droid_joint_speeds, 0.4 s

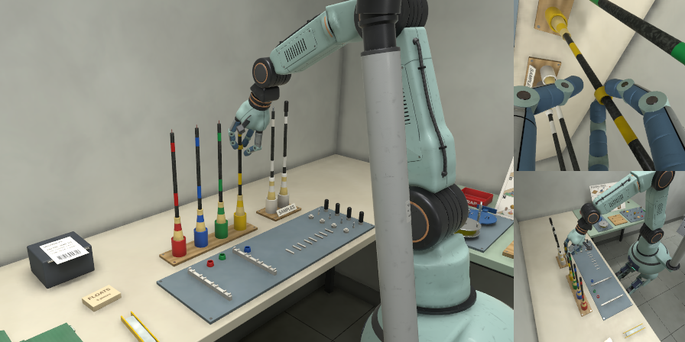R joints 5 1 106 -1 31 2, 526 -48 268, 50 -6 -86, 86 -8 51, 24, tips 0 -27 147, 14 7 150, -15 7 150. Torso joints 161. Base. Camera -342 762 603, 67 -67 -33, -71 -71 1

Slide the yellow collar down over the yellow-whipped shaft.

[0.01, -0.07, 0.45, 0.01, -0.79, -0.02, 0.93, 0.000, 0.000, 0.000, 0.000, 0.000, 0.000, 0.000, 0.000, 0.000, 0.000, 0.000, 0.000, 0.000]
